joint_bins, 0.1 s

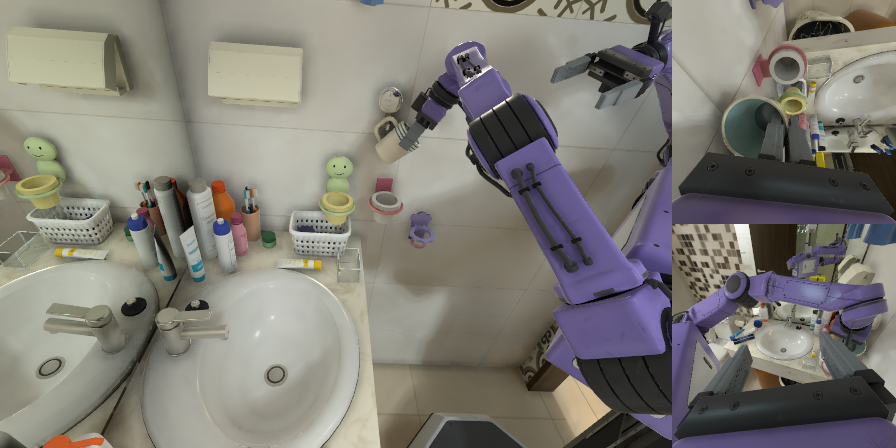R joints 144 96 93 137 125 66 -34, 305 -160 550, 41 86 -29, 91 -38 17, 94. L joints 123 -14 66 49 75 107 -131, 592 -68 361, 38 21 -90, -46 89 2, 10. Torso joints 784. Camera 185 623 684, 53 -59 -61, -71 -70 7

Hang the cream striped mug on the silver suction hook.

128 128 128 128 128 128 128 255 129 129 125 139 121 122 140 0 128
